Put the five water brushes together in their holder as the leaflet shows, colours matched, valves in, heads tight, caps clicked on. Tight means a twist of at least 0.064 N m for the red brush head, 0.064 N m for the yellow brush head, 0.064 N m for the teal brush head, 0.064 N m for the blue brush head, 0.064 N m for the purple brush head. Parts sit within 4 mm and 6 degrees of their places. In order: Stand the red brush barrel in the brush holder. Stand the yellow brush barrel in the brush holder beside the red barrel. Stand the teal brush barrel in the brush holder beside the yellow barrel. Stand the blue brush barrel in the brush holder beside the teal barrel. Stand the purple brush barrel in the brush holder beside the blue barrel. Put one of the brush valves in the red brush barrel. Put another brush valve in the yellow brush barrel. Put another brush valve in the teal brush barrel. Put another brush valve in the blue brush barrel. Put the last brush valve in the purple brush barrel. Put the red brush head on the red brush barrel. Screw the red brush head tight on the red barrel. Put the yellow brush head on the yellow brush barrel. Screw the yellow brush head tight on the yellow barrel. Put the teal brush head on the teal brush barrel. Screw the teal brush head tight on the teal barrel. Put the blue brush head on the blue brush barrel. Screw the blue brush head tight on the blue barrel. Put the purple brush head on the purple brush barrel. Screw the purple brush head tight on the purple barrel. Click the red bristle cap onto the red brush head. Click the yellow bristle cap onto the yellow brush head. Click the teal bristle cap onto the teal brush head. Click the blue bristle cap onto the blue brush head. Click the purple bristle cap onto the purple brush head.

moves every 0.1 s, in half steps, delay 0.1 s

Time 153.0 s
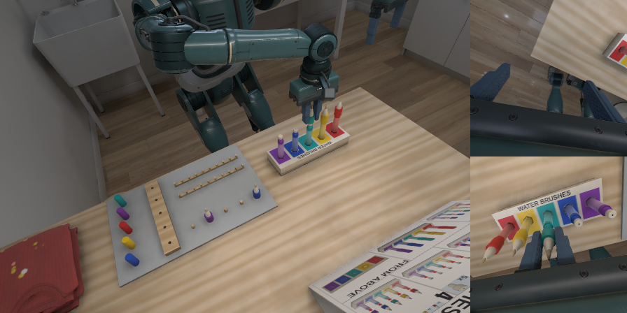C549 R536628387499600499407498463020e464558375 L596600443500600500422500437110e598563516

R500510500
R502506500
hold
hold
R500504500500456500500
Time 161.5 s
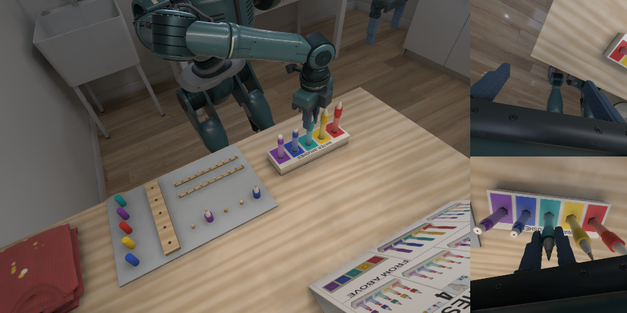C549 R536632387499600500584501555020e466551378 L596600443500600500422500437110e598563516

R500502500498624500500
R500502500500624500500
R500502500500622500500e511474517
R500502500500624500500
R500502500500624500500
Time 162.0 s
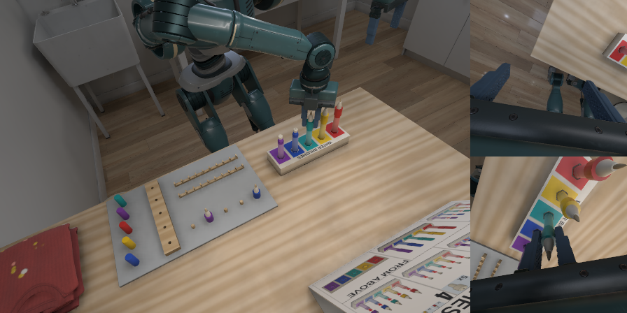C549 R536632387499600499586500448020e468545382 L596600443500600500422500437110e598563516

R500502500500616500500
R500502500500574500500
hold
R500502500500504500500
hold
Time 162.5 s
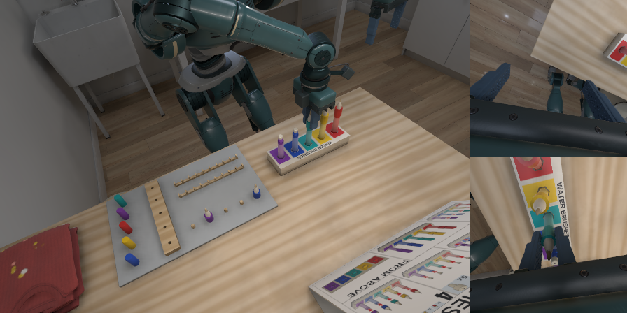C549 R536632387499600499546500411020e470542384 L596600443500600500422500437110e598563516

R500502500500500500510
R500500500
hold
R500498500
R500498500500490498500
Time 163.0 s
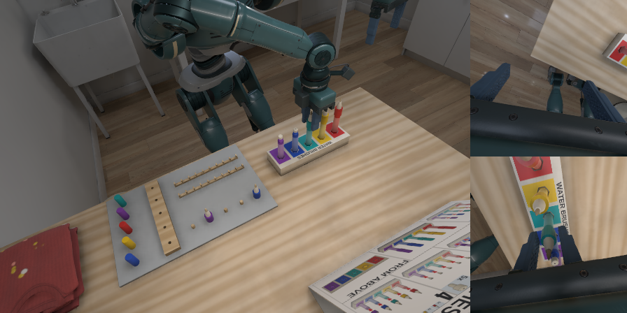C549 R536632387499600499545500411030e470542384 L596600443500600500422500437110e598563516

R500500500500450500500
R500500500500406500500
R500500498500382500500
R500500498500378500500
R500500500500376500500
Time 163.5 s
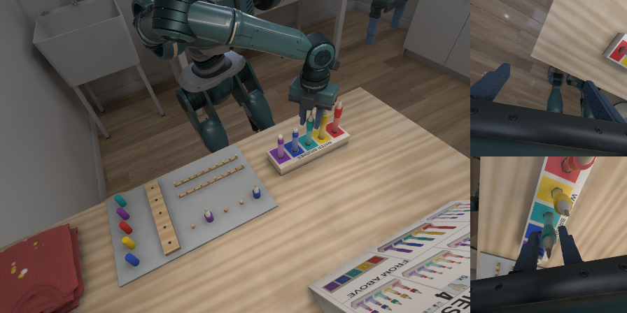C549 R536632387499600499595501470030e468547380 L596600443500600500422500437110e598563516

R500500500500376500500
R500500500498376500500e495518490
R500500500498378500500
R500500500500376502500
R500500500500376502500
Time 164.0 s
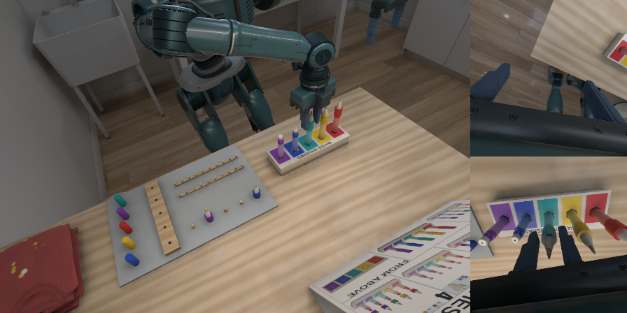C549 R536632387499600499569502573030e466552377 L596600443500600500422500437110e598563516

R500500498500376500500e498514494
R500500500500376500500
R500500500500378500500
R500500500500378500500
R500500498500378500500
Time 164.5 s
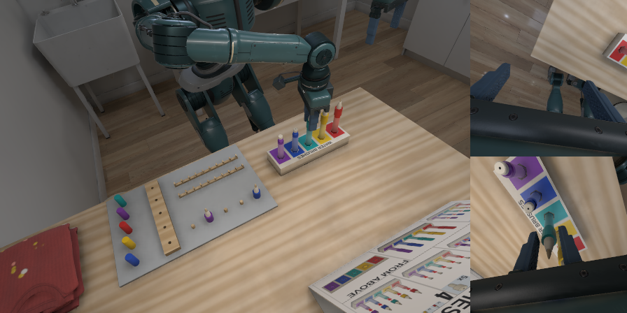C549 R536632387499600499465501594030e465557375 L596600443500600500422500437110e598563516

R500500500500378502500e498512496
R500500500500376502500
R500500500500376500500
R500502500500376500500
R500500500500376500500e498506498
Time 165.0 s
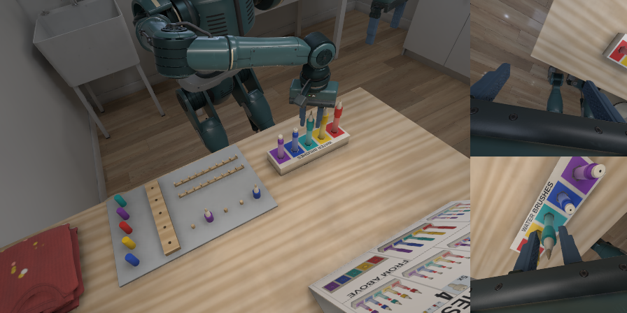C549 R536632387499600499400499509030e464561374 L596600443500600500422500437110e598563516

R500500500500376500500
R500500500500386502486
R500502500500426502500
R500500500
R500500500500496500492
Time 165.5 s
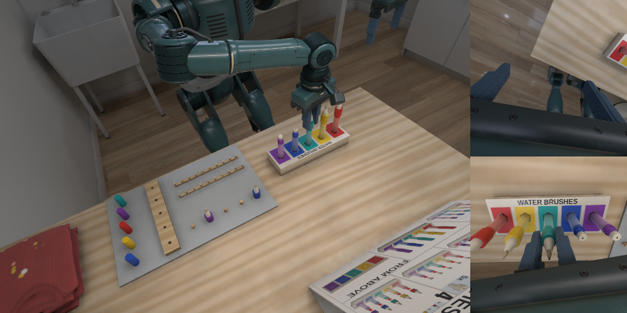C549 R536632387499600499422499437020e464563374 L596600443500600500422500437110e598563516

R500500500500508500500
R500500500500550500500
R500500500500596500504
R500500500500618500500
R500500500498622498500e502484504
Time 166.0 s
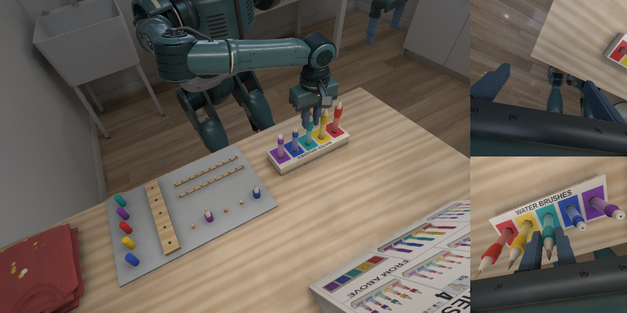C549 R536632387499600500401499488020e464562374 L596600443500600500422500437110e598563516

R500500500498624498500
R500500500500624498500
R500500500500622500500e504484506
R500500500500624500500
R502500500500624498500
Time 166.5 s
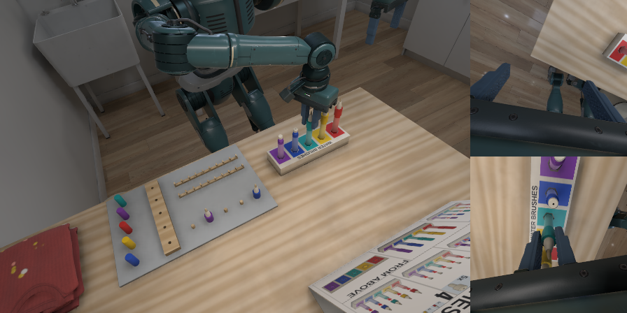C549 R536632387498600499446500584020e465558375 L596600443500600500422500437110e598563516

R502500498500622498500
R500500498498622498500e504478508
R500500500498624500500
R500500500498624500500
R500500498500624500500
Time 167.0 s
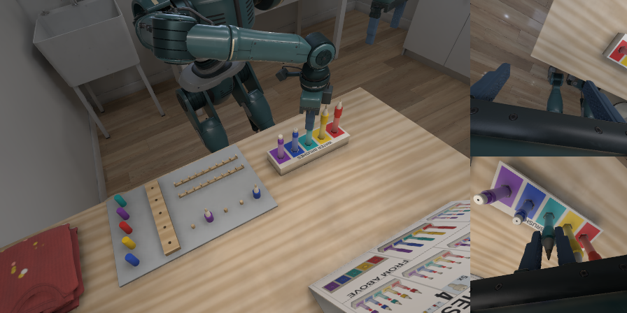C549 R536632387499600499552501585020e466553377 L596600443500600500422500437110e598563516

R500500498500624498500
R500500500498624500500e507476512
R500500500498622500500
R500500500500622500500
R500500500500624500500
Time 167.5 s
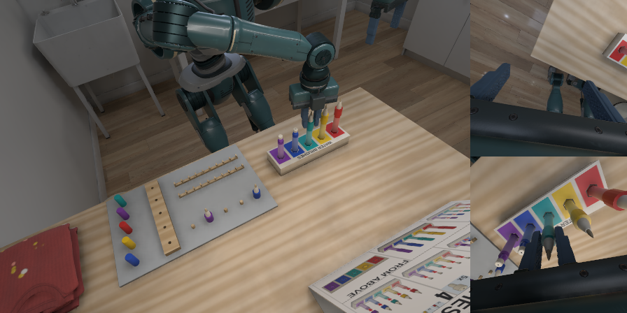C549 R536632387499600499600501491020e467548379 L596600443500600500422500437110e598563516

R500500500500624500500e511472519
R500502500500622500500
R500502500500614500500
R500500500500574500500
hold
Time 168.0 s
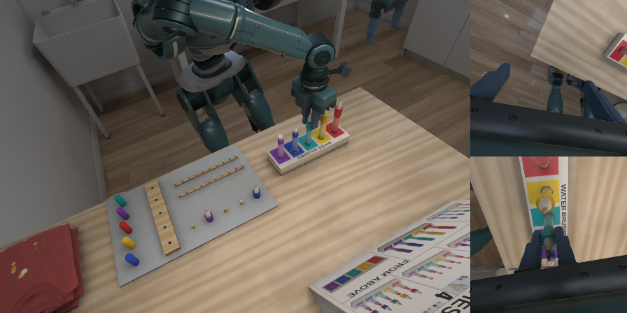C549 R536632387499600499547500412020e470542383 L596600443500600500422500437110e598563516

hold
hold
R500500500500500500510
hold
hold
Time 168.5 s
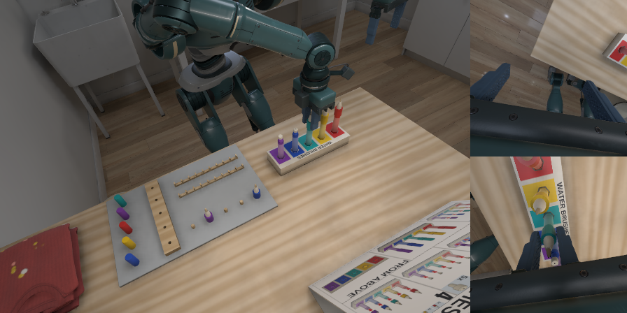C549 R536632387499600499546500411030e470542383 L596600443500600500422500437110e598563516

hold
R500500500500474500500
R500500500500426500500
R500500498500390500500
R500500498500378500500
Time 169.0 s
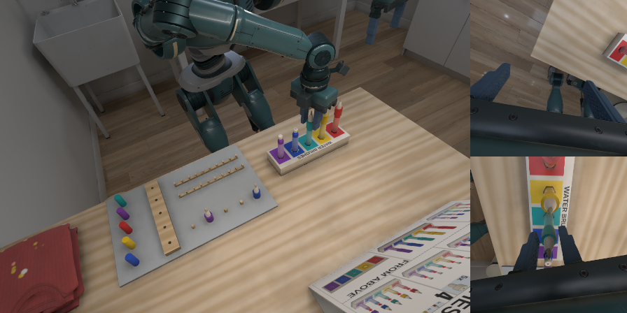C549 R536632387499600499580501440030e468545381 L596600443500600500422500437110e598563516

R500500500500376500500
R500500500500376500500
R500500500500378500500
R500500500500378500500e496516492
R500500500500376500500
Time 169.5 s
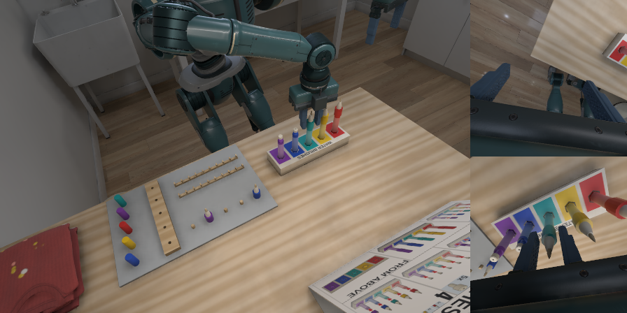C549 R536632387499600499589501546030e466551378 L596600443500600500422500437110e598563516

R500500500500376500500
R500500500500378500500
R500500500500376500500
R500500498500376500500e498514494
R500502500500376500500
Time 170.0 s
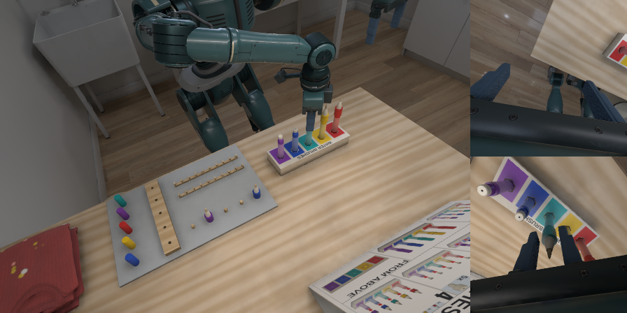C549 R536632387499600499497501600030e465556375 L596600443500600500422500437110e598563516

R500500500500378500500
R500500500500378500500
R500500500500376500500e498512496
R500500500500376500500
R500500500500378500500
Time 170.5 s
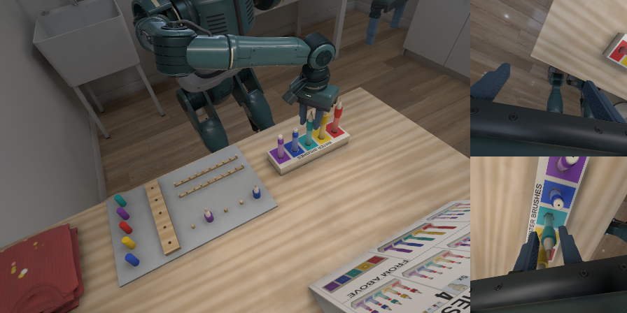C549 R536632387499600499409500541030e464560374 L596600443500600500422500437110e598563516

R500500498500378500500
R500500500498376502500e498508498
R500500500498376502500
R500500502500402500486
R500500500500452500500
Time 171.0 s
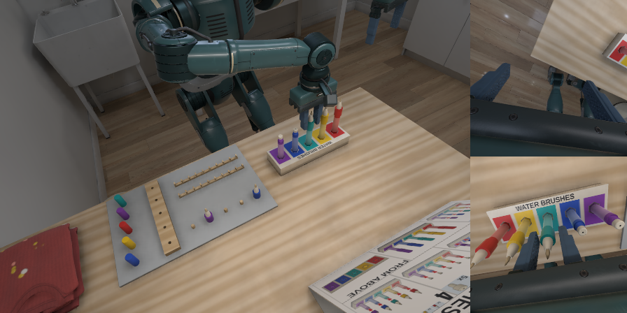C549 R536632387499600499419499441028e464563373 L596600443500600500422500437110e598563516

hold
hold
R500500500500500500493
hold
R500500500500526500500
R500500500500570500500e500490502
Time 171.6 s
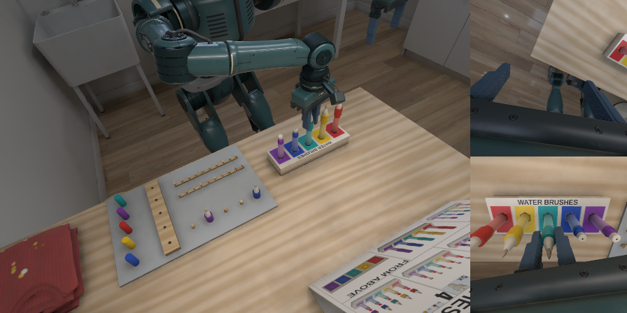C549 R536632387499600499422499438020e464563373 L596600443500600500422500437110e598563516

R500500500500600500500
R500500500500612500500
R500500498500614498500
R500500498500614498500e500484504
R500500500500614498500
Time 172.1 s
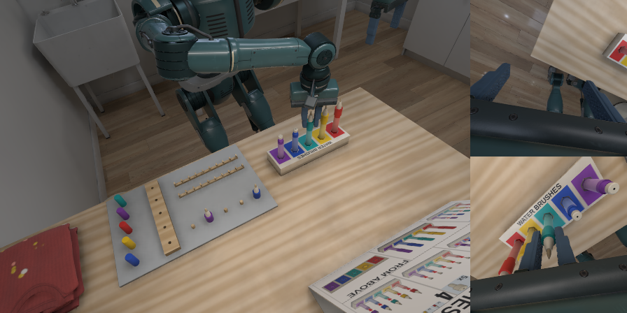C549 R536632387499600499403499525020e464560374 L596600443500600500422500437110e598563516

R500500500500612500500
R502500500500612500500
R502500500500614498500
R500500500498614498500e504482506
R500500500498614498500
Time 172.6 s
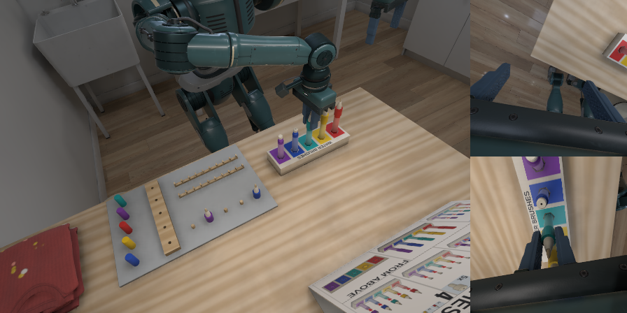C549 R536632387499600499471500596020e465557375 L596600443500600500422500437110e598563516

R500500498500614500500
R500500498500612500500
R500500498500614500500e504480508
R500502500498614500500
R500502500498614500500
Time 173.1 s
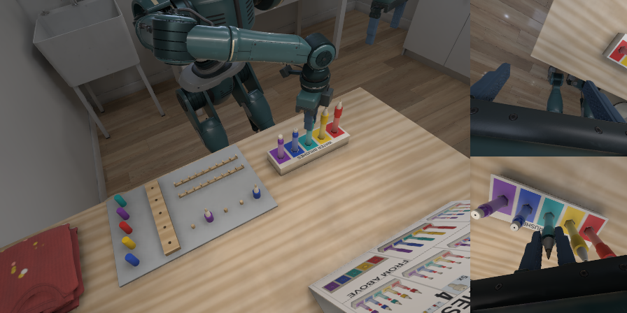C549 R536632387499600500568501574020e466552377 L596600443500600500422500437110e598563516

R500502500498614500500
R500502500500614500500
R500502500500612500500
R500502500500614500500e507476514
R500502500500614500500
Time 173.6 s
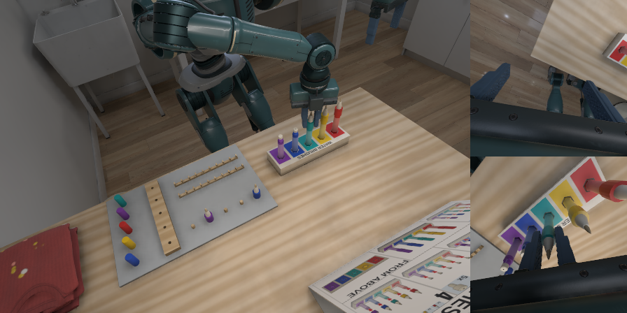C549 R536632387499600499598501481020e468548380 L596600443500600500422500437110e598563516

R500500500500590500500
R500500500500546500500
hold
hold
R500500500500476500500
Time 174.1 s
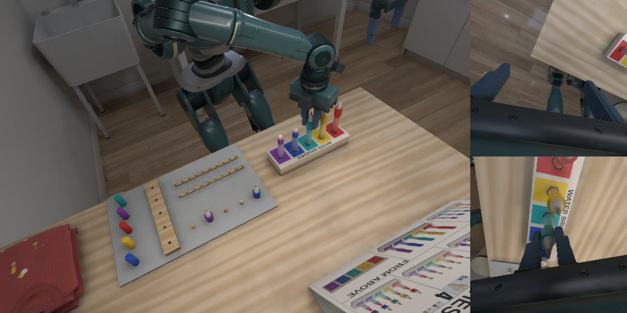C549 R536632387499600499576500435020e468545381 L596600443500600500422500437110e598563516

R500500500500454500500
R500500500500462500500
R500500500500486500513
R500500500500498500500
hold
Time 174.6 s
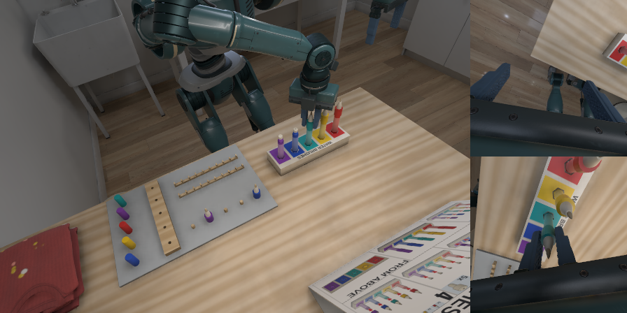C549 R536632387499600499589500454029e468547380 L596600443500600500422500437110e598563516

hold
R500496500500496500500
R500476500500476500500
R500450500500452500500
R498420498500426500500
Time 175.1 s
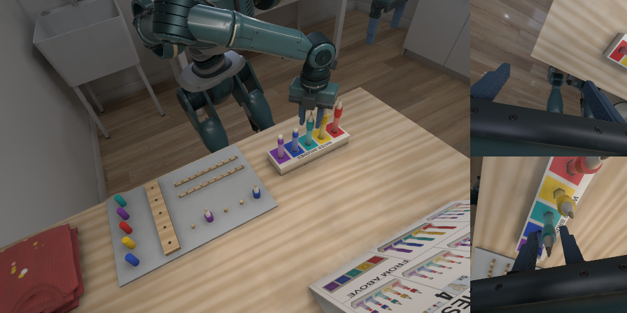C549 R536629387499600499594501465033e466545380 L596600443500600500422500437110e598563516

R492404494500410500500
R479402479500402500500
R462420466500400502500
R447470451500402502500e443504477
R435522441500402502500e436524469
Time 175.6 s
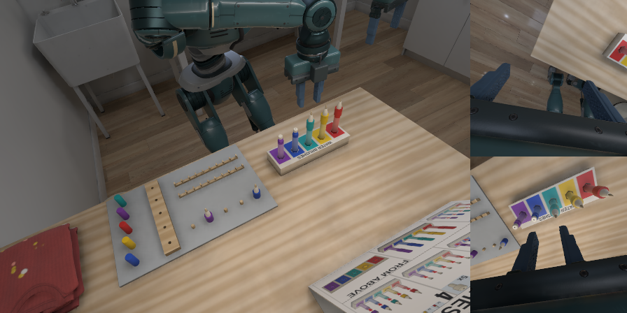C549 R530607382499600499589501545033e455542377 L596600443500600500422500437110e598563516

R431554437500400502500e434540465
R433564439502400500500
R437566441502402500500
R437566439500402500500
R435566441500400500500
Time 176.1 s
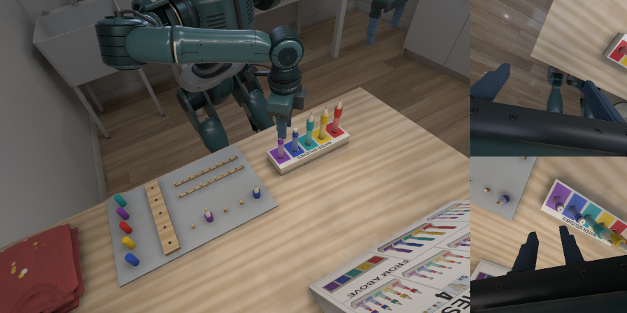C549 R513621366499600500521500598033e438554369 L596600443500600500422500437110e598563516

R435566441500400500500e447538489
R437564441500400500500
R443562445500404500500
R456554460500420500500
R473540475500442500500
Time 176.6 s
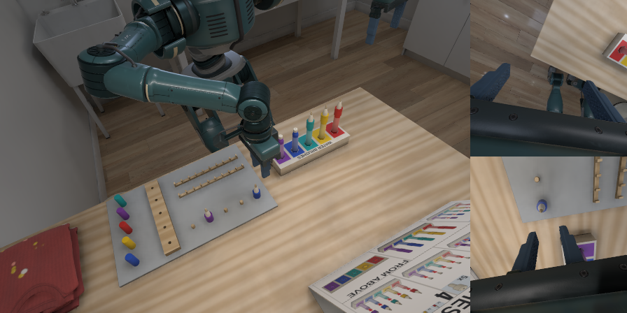C549 R497638351498600501438498578033e426564366 L596600443500600500422500437110e598563516

R487520489500468500500
hold
hold
hold
R502520500
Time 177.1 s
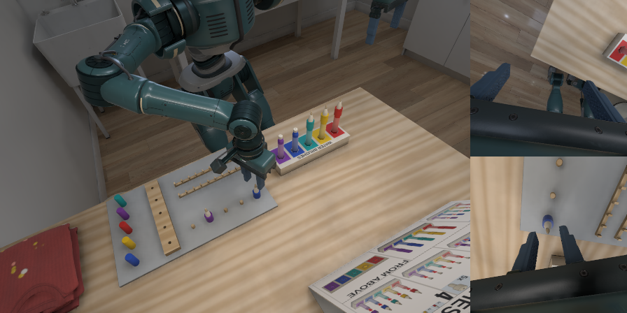C549 R494642349498600501423498564033e425566366 L596600443500600500422500437110e598563516

R502540500
R500550500498502502500
R500548500498502500495
R500544500
R500540500e508510500
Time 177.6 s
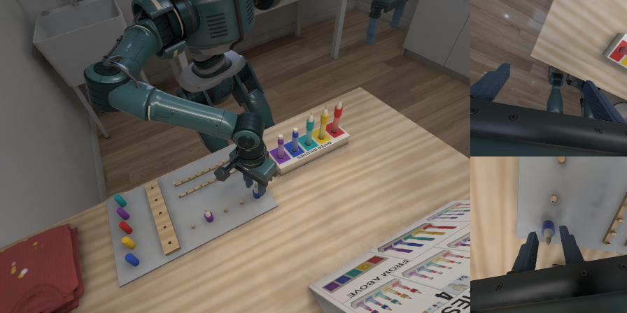C549 R495652349498600500424499565028e427571366 L596600443500600500422500437110e598563516

R500524500
hold
hold
R500500500500500500484
hold
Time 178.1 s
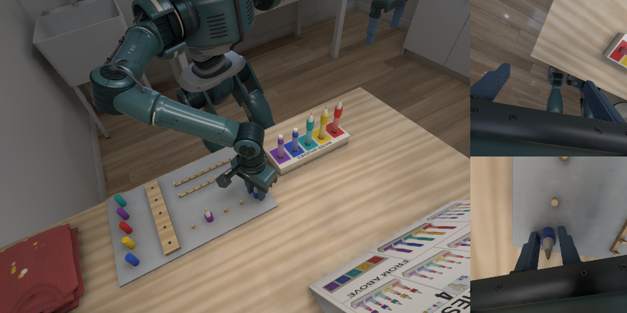C549 R495656349498600500424499565026e428571366 L596600443500600500422500437110e598563516

hold
hold
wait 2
R500474500500488500500
R502448502500474500500
R513422513500464500500
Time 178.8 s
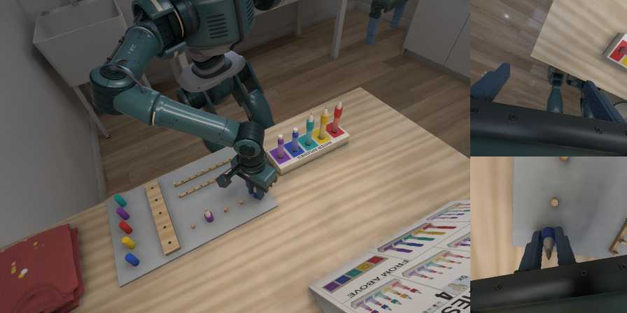C549 R495653349498600500420499561020e427569366 L596600443500600500422500437110e598563516

R526412529500456500500
R542416546500452500500
R553428557500452502500
R561438565500452502500
R566442569500452500500e554466507
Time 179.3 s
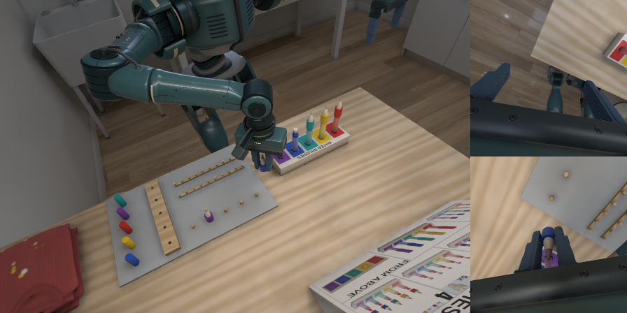C549 R504632359498600499403498524020e433561367 L596600443500600500422500437110e598563516

R566444571500452498500
R566448571500452500500
R566468571500452500500
R561490565500454500500
R540518542502462500500
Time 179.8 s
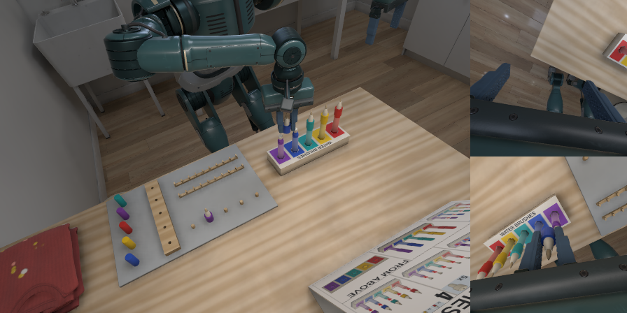C549 R522621378499600498402498480020e450555370 L596600443500600500422500437110e598563516

R517534519502472500500
R504528504500486498500
R500510500
R500500498500500500500
hold
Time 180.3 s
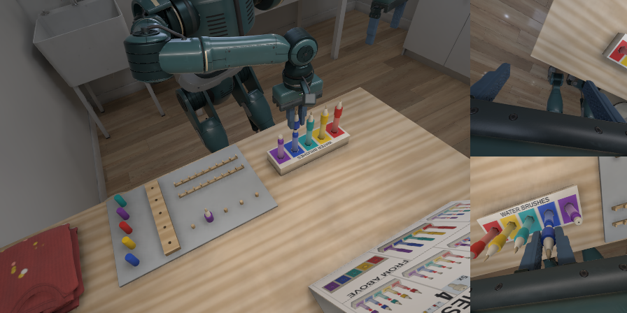C549 R525626382499600498407499464020e452558370 L596600443500600500422500437110e598563516

hold
hold
R500504500
R500510500
R500512500
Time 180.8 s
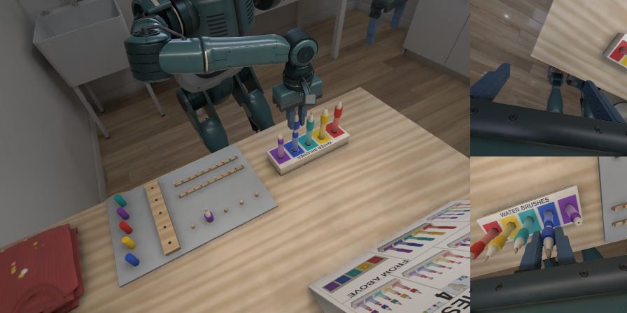C549 R525627382499600499407499464020e453559370 L596600443500600500422500437110e598563516

R500512500
R500512500
R500512500
R500508500
hold
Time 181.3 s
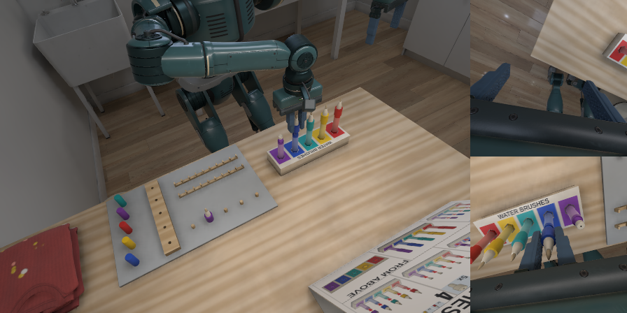C549 R525629382499600499407499464020e453560370 L596600443500600500422500437110e598563516

hold
R500500500500492500500
R500504500500454500500e498498500
R500508500500414500500
R500508500500394500500
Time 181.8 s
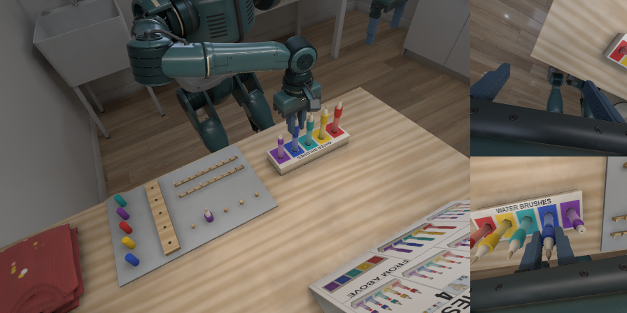C549 R526630382499600499423499436020e453560370 L596600443500600500422500437110e598563516

R498510500500390502500
R500510500500388502500
R500510500500406500500e502504500
R500508498498484500500e500500500
R498508498500568500500e504494502
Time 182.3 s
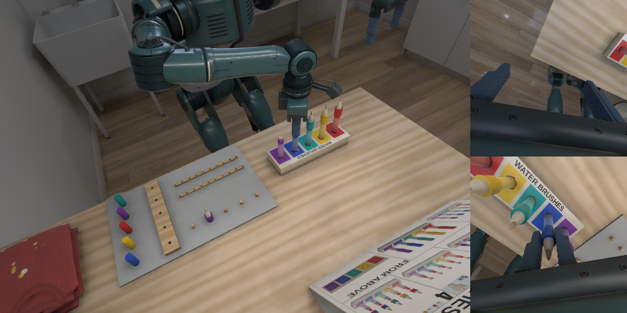C549 R526631382500600499485499401020e453563369 L596600443500600500422500437110e598563516

R498508498500614500500e502492502
R498508500500624500500
R500508500500626500500
R500508500500628500500
R500508500500626500500
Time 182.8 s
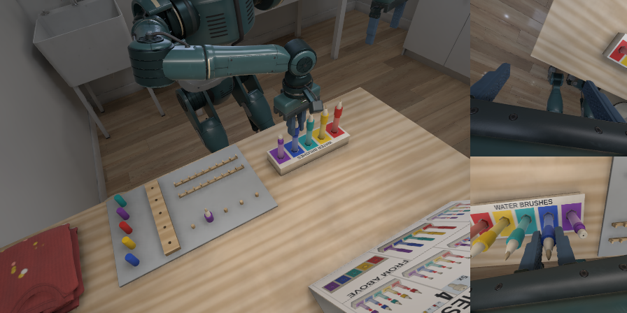C549 R525632382499600499406499465020e453561370 L595600443500600500422500437110e598563516

R500508500502626500500e500490502
R500508500502626498500e502484504
R500508500500626498500e504488504
R500508500500626500500e500492502
R500508500500626500500e500492502
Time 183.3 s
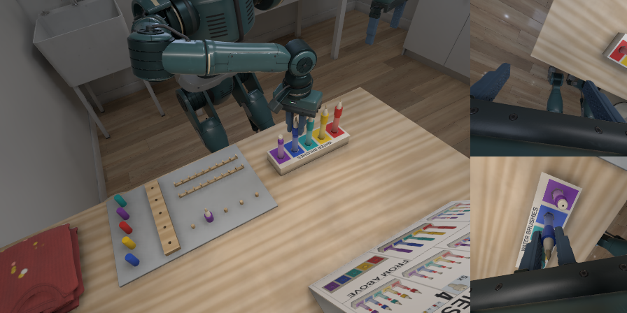C549 R525632382499600499428500569020e454558371 L596600443500600500422500437110e598563516

R500508500500626498500e502488504
R500508500500626498500e502486504
R500508500500626498500
R500508500500626500500
R502508500500626500500
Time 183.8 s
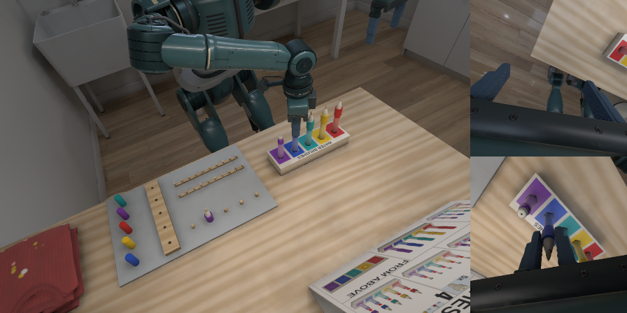C549 R525632382499600499530501595020e455554372 L595600443500600500422500437110e598563516

R502508498500628500500
R500508498500628498500e506482508
R500508500500626498500e507478510
R500508500500626500500e509480510
R500508500500626500500e509482510
